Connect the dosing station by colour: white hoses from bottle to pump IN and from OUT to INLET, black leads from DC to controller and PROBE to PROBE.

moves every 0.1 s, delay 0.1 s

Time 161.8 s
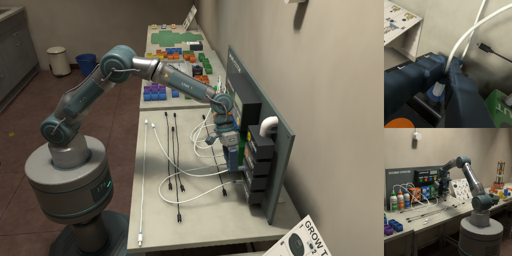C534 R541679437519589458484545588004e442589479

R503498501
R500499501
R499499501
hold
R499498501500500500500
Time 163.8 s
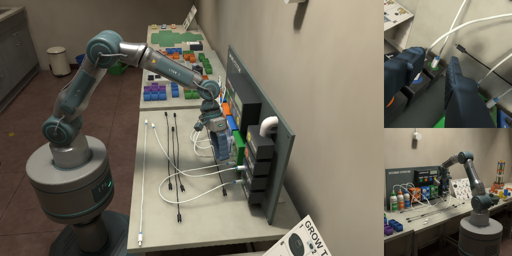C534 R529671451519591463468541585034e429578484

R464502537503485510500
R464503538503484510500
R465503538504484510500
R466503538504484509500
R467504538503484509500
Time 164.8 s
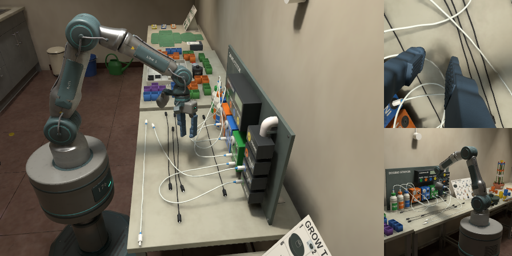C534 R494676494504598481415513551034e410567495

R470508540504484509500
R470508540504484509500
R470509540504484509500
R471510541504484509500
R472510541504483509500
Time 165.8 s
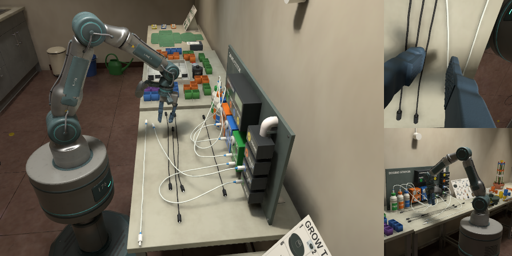C534 R465688540481598489403480491034e409569509

R475513537504486508500
R478516531504487507500
R481520523503492505500
R484522517502497502500
R489522510
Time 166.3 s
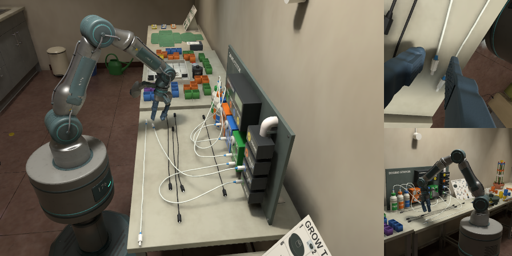C534 R454697557472595489410470469034e412574520

R493518504
R497510500
hold
hold
R499498499500500500500
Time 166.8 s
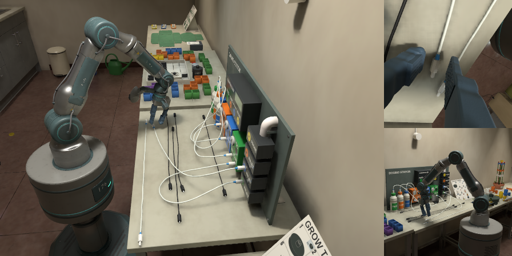C534 R451704559472595490410470469034e415576524

R499500499500500500484
R500508500
R500516500500500499500
R500517499501500498500
R498514498
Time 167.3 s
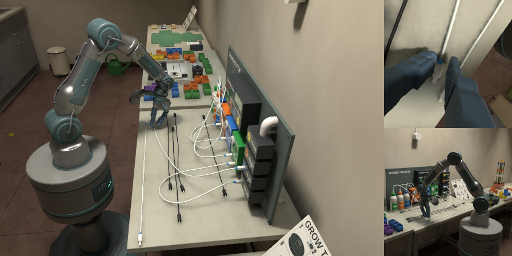C534 R452709560472596490410470469018e417578526

R497511498
R497510499
R497507499
R498503499
R498502499
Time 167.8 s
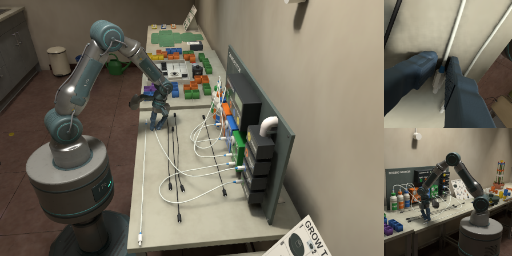C534 R451714559473596491409472469018e419580527

R498502499500501500483
hold
R498502499499500501500
hold
hold
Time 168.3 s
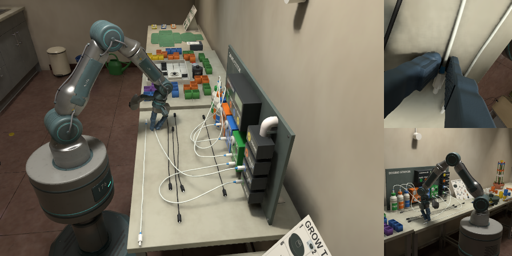C534 R451714559473596490409472469012e419580527

hold
R498496499
R498487499
R498480499
R498478499
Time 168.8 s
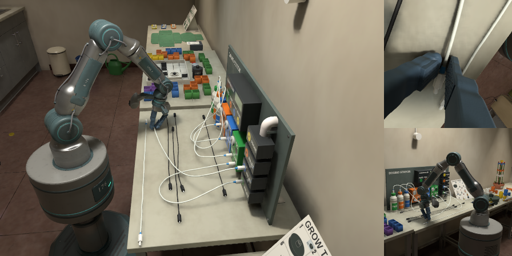C534 R451710559473596490409471469012e417578526

R499483499
hold
hold
hold
hold
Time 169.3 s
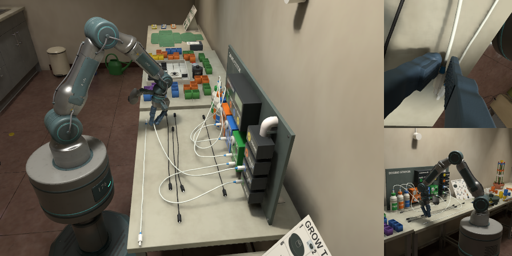C534 R451706559473596490409471469012e415576524

R502489495500505499500
R506478490500510498500
R508470484500514497500
R510467481499517496500
R512467479499518496500
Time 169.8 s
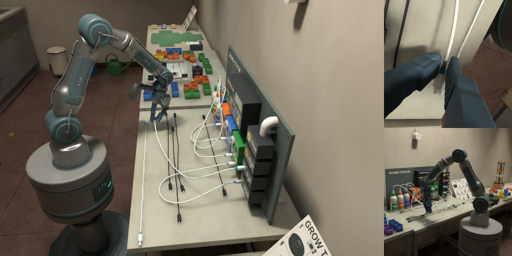C534 R455695553476597495404475488012e409571516

R514468478499518497500
R515470476498518497500
R516472473498518497500
R517475471499518496500
R519479469499518496500
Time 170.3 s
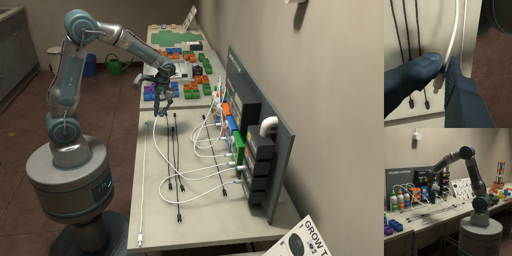C534 R462680541480598501404480519012e403566506

R520485467499518497500
R521490466499518497500
R522496466499518497500
R522500466499518496500
R525504468499518496500
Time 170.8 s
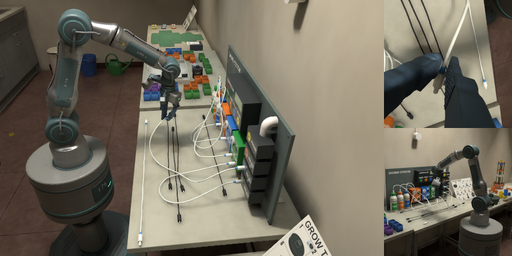C534 R475675520488599506417486555012e402564497

R528506470499518497500
R531508474499518497500
R533510478499518497500
R534511482500518497500
R536511485500518496500
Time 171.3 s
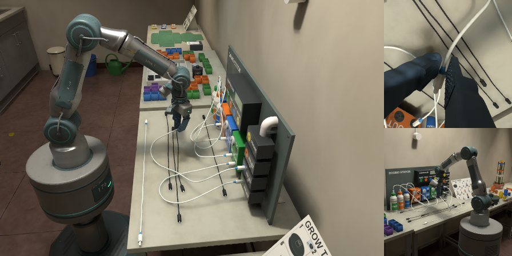C534 R492681506494600508441490580012e413569494

R537512488500518496500
R538513490500518496500
R538514493500518497500
R537513495500518497500
R535513497501517496500
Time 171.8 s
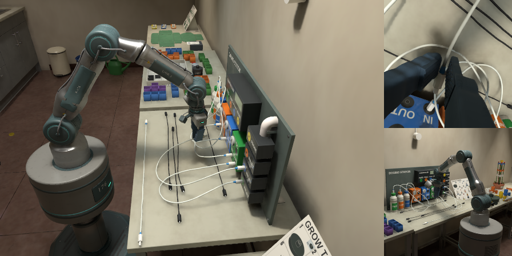C534 R511688501501600509468492595012e425575492

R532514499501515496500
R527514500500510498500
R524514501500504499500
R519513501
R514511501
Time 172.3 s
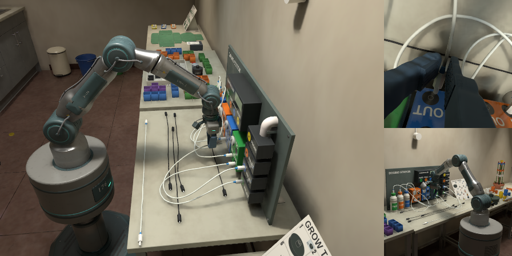C534 R527696500506599508487492599012e438585492

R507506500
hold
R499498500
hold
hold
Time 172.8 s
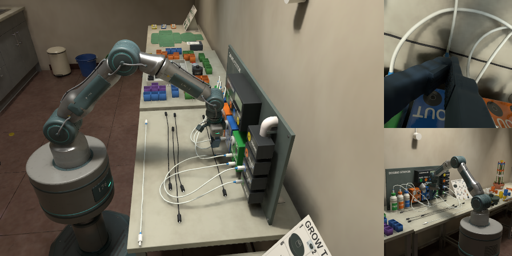C534 R530699500506599508486492599000e442589492

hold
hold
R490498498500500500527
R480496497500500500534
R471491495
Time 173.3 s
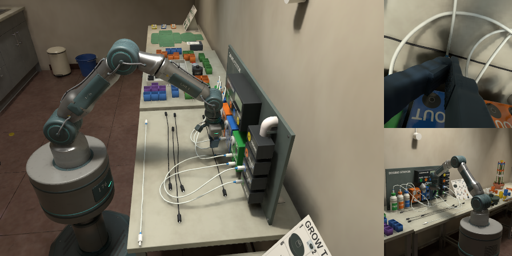C534 R528699500506599508486493599000e441588492

R465487494
R461481494
R459475494
R458472493
R458473493
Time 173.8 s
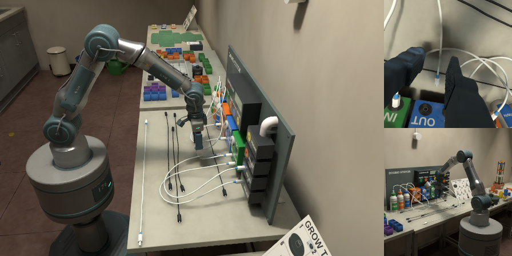C534 R508689498507599508486493599034e425575491

R461475494
R466478494
R473483495
R480487497
R489493499
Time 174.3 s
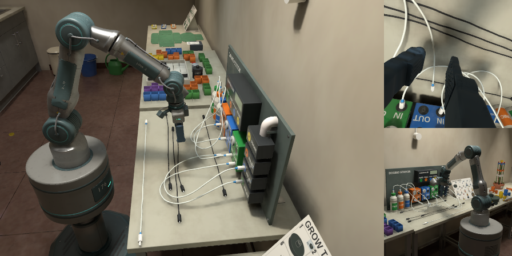C534 R489678496507599509486492599034e403565490

hold
R499499500
hold
R500499500500500500466
R509503501500500498500
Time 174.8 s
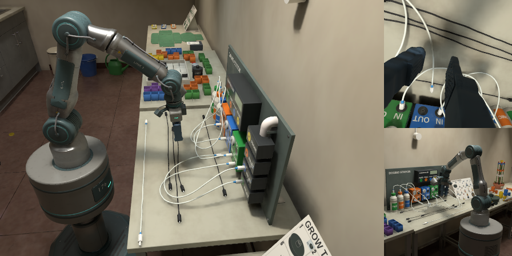C534 R489677496506599508486493599034e402564490

R520509502501501496500
R531514504501501494500
R538518505501501493500
R543520506501501492500
R547521506501501491500
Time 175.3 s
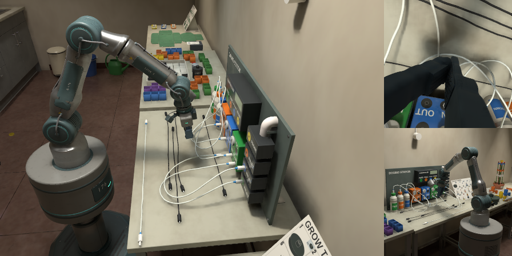C534 R504685497515598509487493599000e412568490

R548522506501502490500
R547522506502502490500
R546521505502501490500
R543520504501501491500
R533519504501501493500
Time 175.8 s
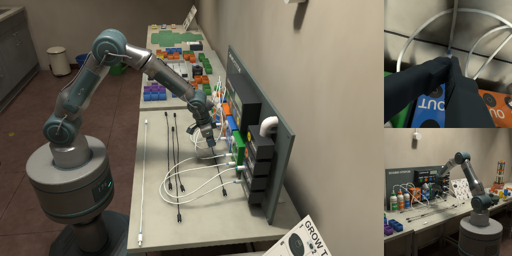C534 R532699500532594510488493599000e434582492

R523519503501501494500
R514520501
R507520501
R500518502
R494515504
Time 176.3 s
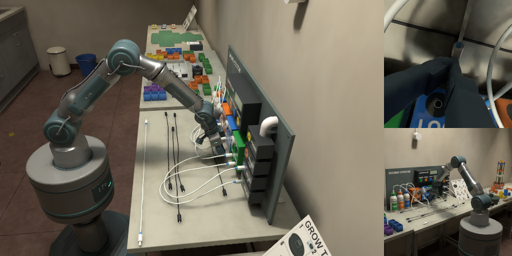C534 R540709501536593511489493599000e441588492

R487511508
R480511512
R473511512
R470511514
R470512514
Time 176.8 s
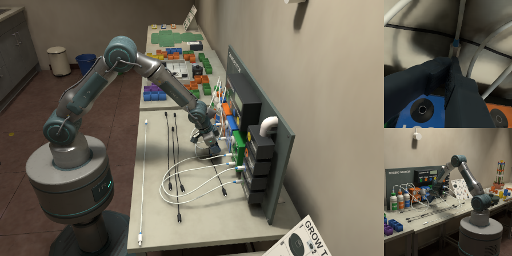C534 R534709505539592511489493599000e439586494

R471512515
R471512515
R471510515500500503534
R474504513
R480495509
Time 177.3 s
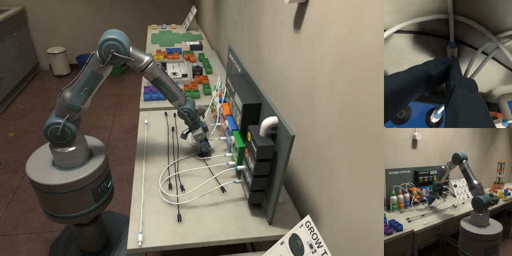C534 R522709513539592510489493599000e433581498

R491477504
R495463501
R497465500
R499474499
R500486499
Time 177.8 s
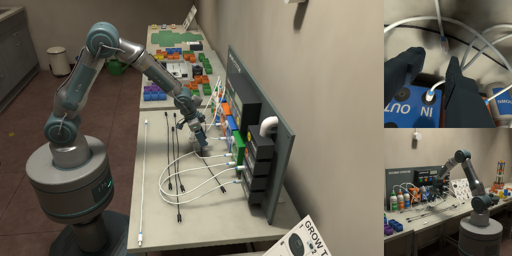C534 R518697515537592511489493599034e424575498

hold
hold
hold
hold
hold
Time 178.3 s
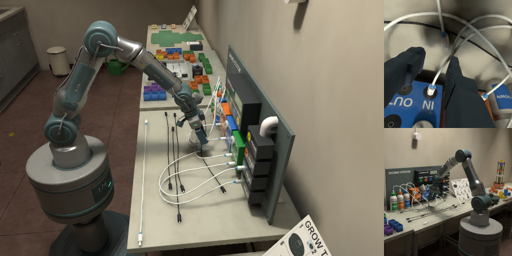C534 R518695515537592511489493599034e422574497

R499498500499498500500
R499499500497492500500
R498500499494486500500
R498501499493484500500
R498500499493483500500
R498500499493483500500
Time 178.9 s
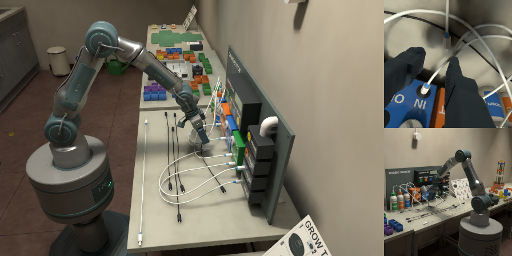C534 R518696515534593510472500596034e423574498

R498500499493483500500
R498501500493483500500
R498501499493483501500
R498500499493482501500
R498500499493482500500
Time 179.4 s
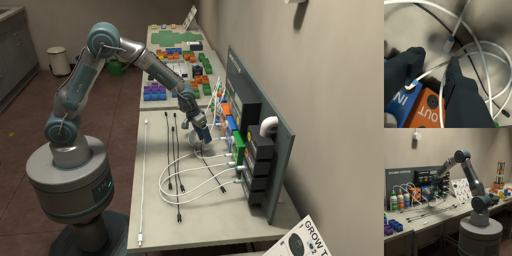C534 R518697515530595508442512581034e424575498

R498500499493483500500
R498500499493483501500
R498500500494483501500
R498500500494483501500
R498500499493483501500
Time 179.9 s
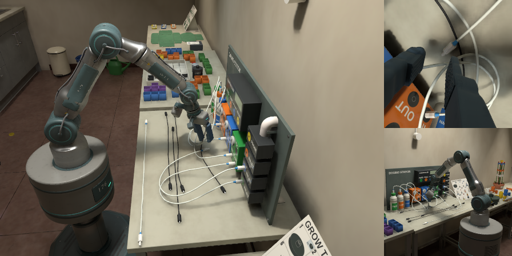C534 R517697514527596505419520555034e426576499

R498500499493483501500
R498500499494483501500
R497500498494483501500
R498501499494482501500
R498501499494482501500
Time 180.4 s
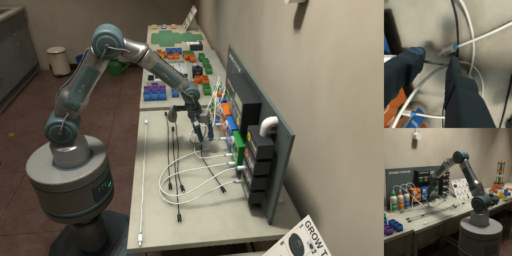C534 R517698514523597501404522519034e427577500

R498500499494483501500
R498500499494483501500
R498500499494483502500
R498500499494483502500
R498500499494483502500
